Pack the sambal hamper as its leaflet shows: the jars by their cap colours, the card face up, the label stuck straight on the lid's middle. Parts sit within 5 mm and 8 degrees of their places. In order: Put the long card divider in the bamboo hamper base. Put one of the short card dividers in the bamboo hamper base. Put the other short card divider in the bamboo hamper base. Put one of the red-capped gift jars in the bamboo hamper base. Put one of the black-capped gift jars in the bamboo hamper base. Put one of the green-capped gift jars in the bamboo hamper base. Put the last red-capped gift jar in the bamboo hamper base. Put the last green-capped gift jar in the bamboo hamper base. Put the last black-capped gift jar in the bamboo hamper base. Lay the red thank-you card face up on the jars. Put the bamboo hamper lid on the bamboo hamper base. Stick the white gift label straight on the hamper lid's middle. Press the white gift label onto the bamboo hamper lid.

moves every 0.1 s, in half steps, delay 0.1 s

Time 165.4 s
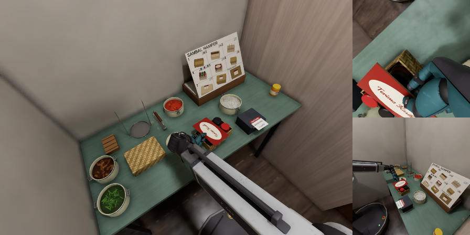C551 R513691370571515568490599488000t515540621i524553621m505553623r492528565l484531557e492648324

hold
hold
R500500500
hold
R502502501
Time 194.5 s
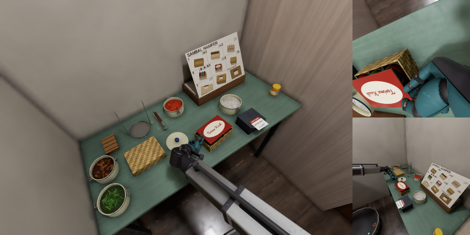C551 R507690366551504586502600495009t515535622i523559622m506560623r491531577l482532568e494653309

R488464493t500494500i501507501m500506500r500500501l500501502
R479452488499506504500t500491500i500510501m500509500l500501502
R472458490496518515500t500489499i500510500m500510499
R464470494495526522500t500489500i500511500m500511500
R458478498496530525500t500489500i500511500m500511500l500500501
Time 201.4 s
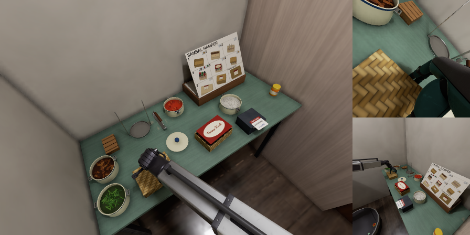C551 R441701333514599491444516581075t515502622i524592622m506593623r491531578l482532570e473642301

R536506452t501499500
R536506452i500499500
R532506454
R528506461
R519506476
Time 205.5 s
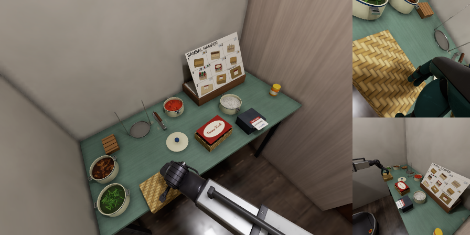C551 R470689312525597495430522568062t515509622i524586623m506586623r491531578l481532571e500630284

R503498480500462484500
R505498481500464484500
R503500480500464484500
R503500480501464483500
R502498481501464483500
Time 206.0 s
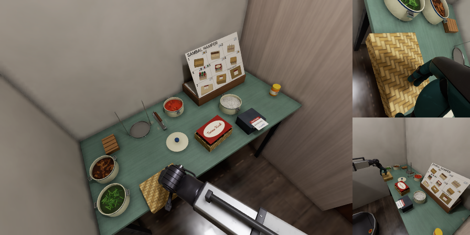C551 R471688306539592506416533542062t515509622i524586623m506586623r491531578l481532571e498629281

R503498480501464483500
R503500480501464483500
R503500480502464484500
R503500480504464482500
R505500478504466482500
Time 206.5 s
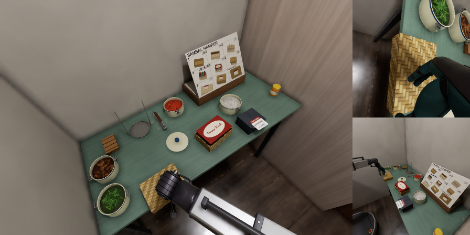C551 R472688300549584524413547512062t515509622i524586623m506586623r491531578l481532571e494629276

R505502481505466484500
R505502481505466484500
R506502479505464484500
R505504481505464484500
R505506481508464483500
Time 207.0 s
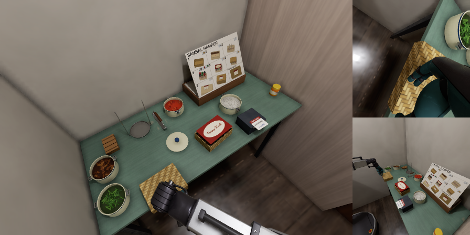C551 R473688296550576542419558490062t515509622i524586623m506586623r491531578l481532571e492629270

R505506481510466485500
R504508482510466485500
R502510484510466485500
R503514487510464485500
R503516487510464485500
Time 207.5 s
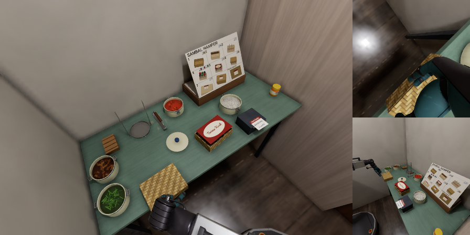C551 R474690291542563565437572471062t515509622i524586623m506586623r491531578l481532571e491633260

R502518488511466486500
R502520488513466487500
R500520490513466487500
R502522491513466487500
R502522491514466488500
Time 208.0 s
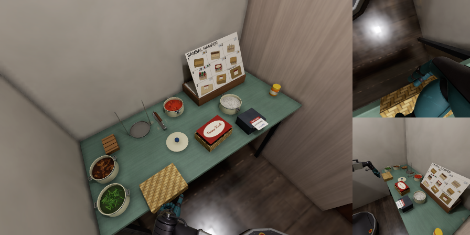C551 R473695289526551582457582463062t515509622i524586623m506586623r491531578l481532571e492640251

R502522491514464488500
R501522493516464490500
R501522493516464490500
R502522494515466491500
R502522494515466491500
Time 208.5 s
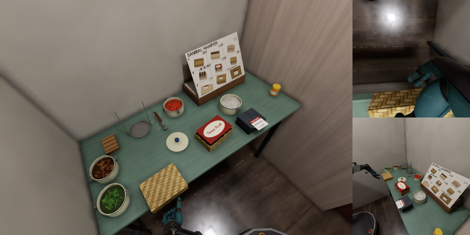C551 R473700287502537593478591465062t515509622i524586623m506586623r491531578l481532571e497648243

R502522494515464491500
R502522497515464491500
R501520498515466491500
R501520498516464492500
R500520500516464492500
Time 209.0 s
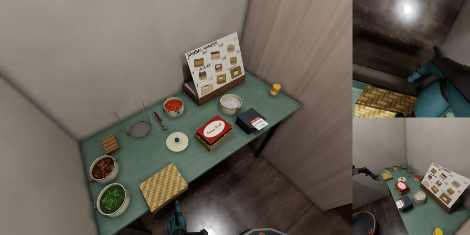C551 R472705285474524594496596474062t515509622i524586623m506586623r491531578l481532571e505656239

R500518503515464494500
R499514504513468493500
R501510506512470494500
R499508507511476496500
R499506507507482498500
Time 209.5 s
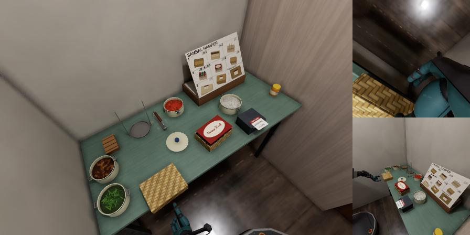C551 R471708286450515585507599486062t515509622i524586623m506586623r491531578l481532571e512661238

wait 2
R500500503500500500500
hold
R499500504
R489500517
R480502532502498501500
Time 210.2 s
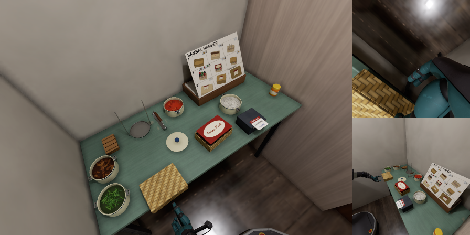C551 R470709287447514584508599488062t515509622i524586623m506586623r491531578l481532571e512662240

R479502537
R484502530500500500500
R486500524
R487500523
R490500515
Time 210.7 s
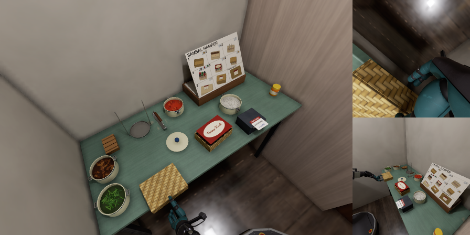C551 R466709294447514583507599489062t515509622i524586623m506586623r491531578l481532571e509663245

hold
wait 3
Rt500501500i500498500m500498500
Rt500505500i500495500m500495500
hold
Ri500495500m500495500
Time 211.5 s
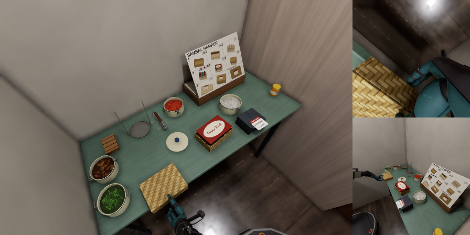C551 R465709295447514583507599489057t515511622i524583623m506583623r491531578l481532571e507663246

Ri500495500m500495500
Rt500502500i500495500m500495500
Rt500502500i500495500m500495500
Rt500499500i500495500m500495500
Rt499500500i500499500m500499500
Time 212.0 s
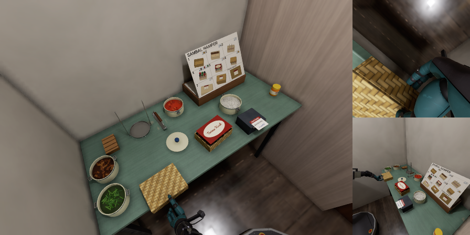C551 R465709295447514583507599489048t516514622i524577623m506577623r491531578l481532571e507663246

Rt500514497i499494499m500495498r500500498l501500499
Rt502529493i499488498m500489496r500499496l502499496
Rt503537488i498482496m499482494r500499496
Rt503535489i498481497r500499496l502499496
Rt503536488i498480496m499481494r500499496l502500496
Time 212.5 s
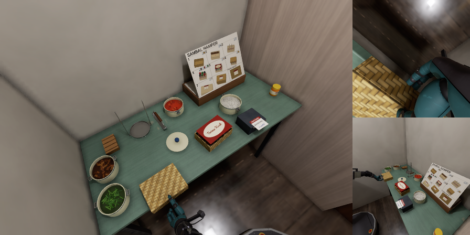C551 R465709295447513583507599489043t515517622i523575623m506575622r491530575l483531566e507663246

Rr500499496l501500496
Rt504536488r500499496l501499496
Rr500499496l501499496
Rr500499496
Rr500499496l500500498
Rr500499496
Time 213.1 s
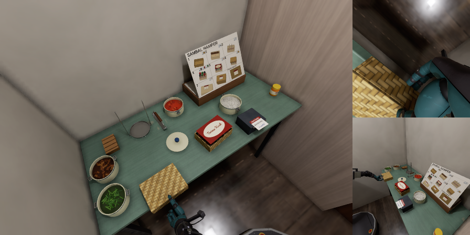C551 R465709295447513583507599489043t515516622i523574623m506575622r492528568l484530559e507663246

hold
Rr500500496l500501499
hold
R500502503
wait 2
R500490503
R500478503
R500474503498502499500
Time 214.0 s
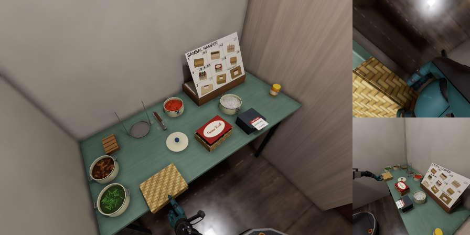C551 R465708295446513583507599489043t515516622i523574623m506575622r492528565l483531557e508661246

R500478503498504499500
R499482502497512500500
R500484503497522500500
R502484504496532499500
R502484507496536499500
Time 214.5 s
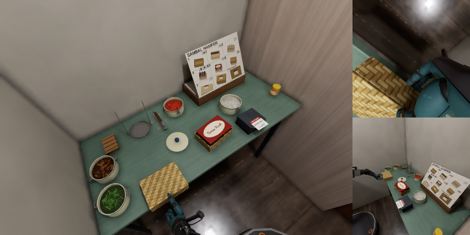C551 R465703295454515587507599486043t515516622i523574623m506574622r492528565l483531557e505657246

R502484507494540501500
R504486508494540501500
R507486511494540501500
R507488513494540501500
R509488515494540501500
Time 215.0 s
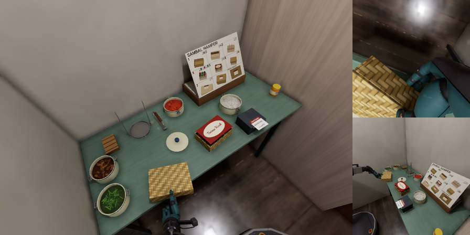C551 R468699297489521597501598479043t515516622i523574623m506574622r492528565l483531557e491653247

R509490515493540502500
R512492514493540502500
R510490516495540503500
R512492517495540503500
R514492518495540506500
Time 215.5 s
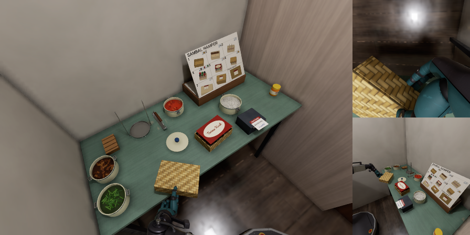C551 R472697300523526594490596475043t515516622i523574623m506574622r492528565l483531557e481649254

R512492520495540506500
R514492521495540506500
R514494521495538506500
R515494520497538508500
R515494522497540508500
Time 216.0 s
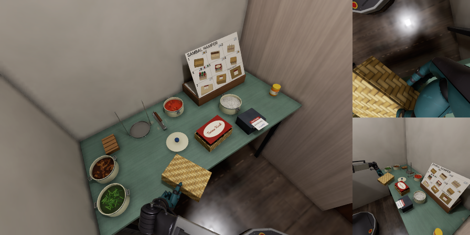C551 R476695304550532581477594476043t515516622i523574623m506574622r492528565l483531557e477646263

R514494521497540508500
R515494522497538508500
R515494522498538506500
R517492524496540505500
R515492522496540505500
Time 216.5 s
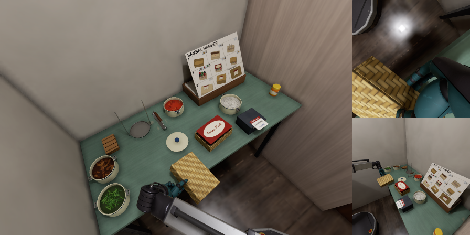C551 R481694309574539555463592485043t515516622i523574623m506574622r492528565l483531557e474643279

R516494525495538503500
R516494525495538503500
R517494526495540503500
R517492526495540503500
R517492526494540501500
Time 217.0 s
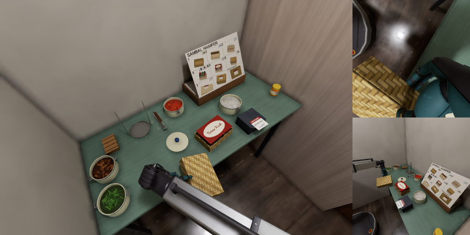C551 R486692313587544524456590496043t515516622i523574623m506574622r492528565l483531557e475640295

R517492526494540501500
R517494526496538502500
R519494528496538502500
R520492526496540499500
R519492528497540500500
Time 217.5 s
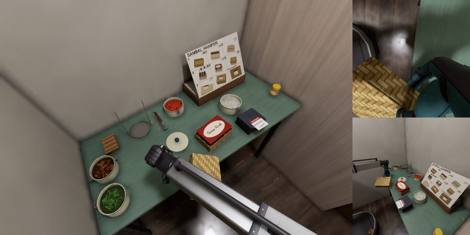C551 R491691319589546491455589508043t515516622i523574623m506574622r492528565l483531557e479639311

R519492528497540500500
R520492526497540500500
R520492526497540500500
R522492527498540499500t503537487m500483495r500501498l501500500
R522492527498540499500
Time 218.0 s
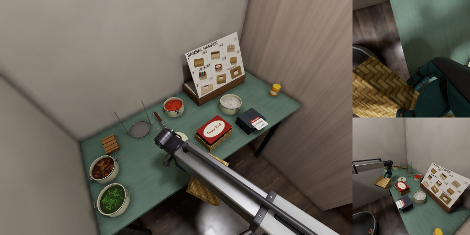C551 R495689324579545459460589521043t515516622i523574623m506574622r492528565l483531557e488637326

R522492527498538499500
R522492527498538499500
R521494525500536500500
R513496516500524500500
hold
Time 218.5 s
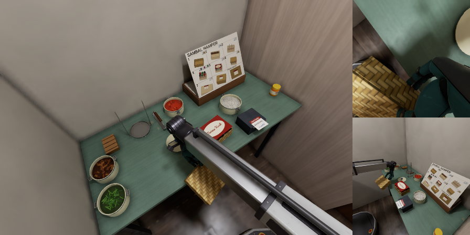C551 R500687329561545435470589533043t515516622i523574623m506575623r492529564l483531556e498636337

hold
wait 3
R500500500
hold
R500498500
R500498500
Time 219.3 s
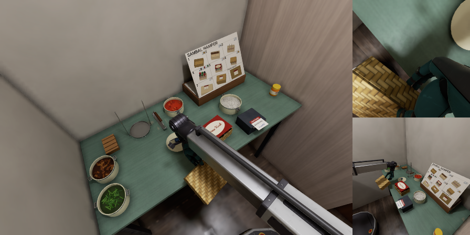C551 R500687330560545434470589533043t515516622i523574623m506575623r492529564l483531556e498636337

hold
R502500501498502499500
R510498510497516500500
R518494519497532500500
R523492526498540499500
R523492526498540499500
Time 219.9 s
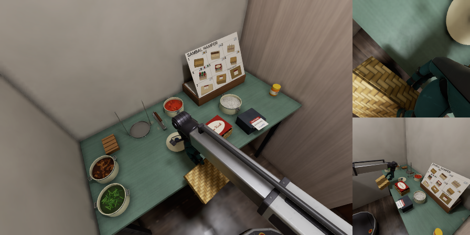C551 R502686331549544425475590536043t515516622i523574623m506575623r492529564l483531556e504635342

R524492527498540499500
R524492524498540499500
R524492524497540500500
R524492524497540500500
R523492523497540500500
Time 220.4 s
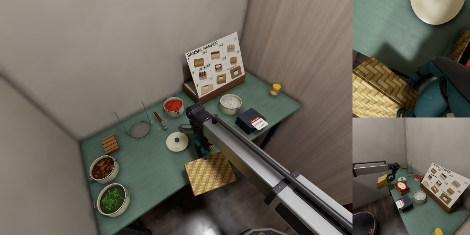C551 R507684337523542412489591541043t515516622i523574623m506575623r492529564l483531556e516634349

R524492521497538500500
R524492521497540500500
R524492521497540500500
R524492521497540500500
R524492521497540500500
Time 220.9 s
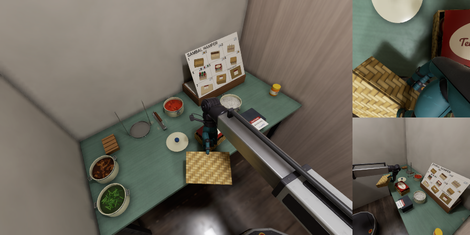C551 R513682343487540409504592540043t515516622i523574623m506575623r492529564l483531556e534633354

R522492520497538500500
R522492520497540500500
R522492520496540502500
R524492519496540502500
R522492517496538502500
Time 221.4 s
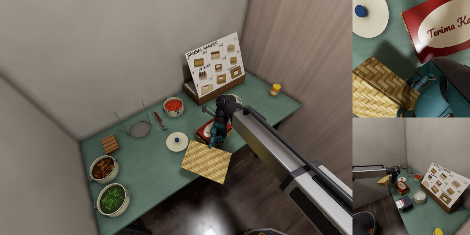C551 R518680348455538419517593534043t515516622i523574623m506575623r492529564l483531556e549632354

R522492517499540502500
R522492517499540502500
R522494517498540503500t505536487i499481496
R520494516498540503500
R520494516498540503500
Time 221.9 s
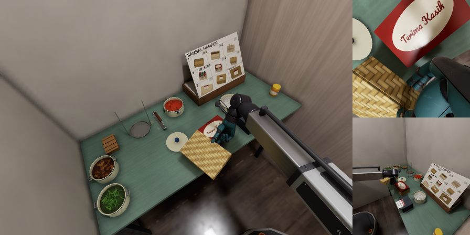C551 R522678353431535437525593525043t515516622i524574623m506575623r492529564l483531556e559631351

R519494515498540503500
R519494515498540503500
R519494515499540502500
R519494515499540502500
R517496514499540504500
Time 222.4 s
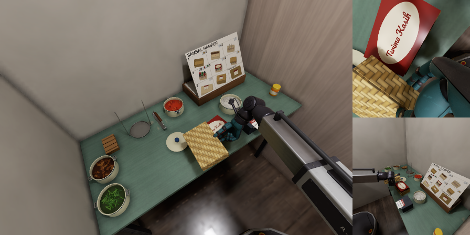C551 R527676358411533468530595512043t516517622i524574623m507575623r492529564l483531556e571630342

R516496512499540504500
R516498512500538503500
R516498512500540503500
R514498511499540504500
R513498510499540504500
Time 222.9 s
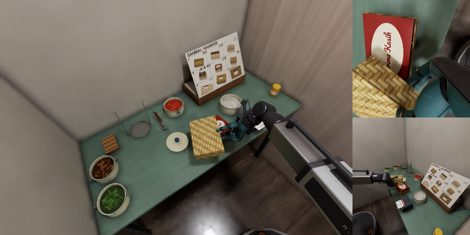C551 R531675362404530501530596501043t516517622i524574623m507575623r492529564l483531556e576631332

R513500510500540503500
R513502510500540503500
R510502510500540503500
R508502509500540503500
R508504506500540503500
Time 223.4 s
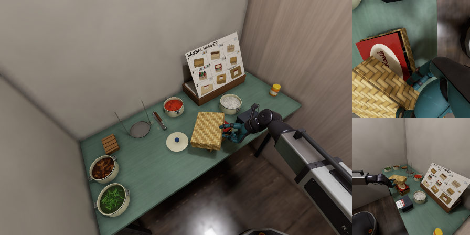C551 R535675366409527532526596492043t516517622i524574623m507575623r492529564l483531556e577631324

R508506506502540504500
R506508505503540502500
R503510505502540501500
R502512504502538501500
R499512502500534503500
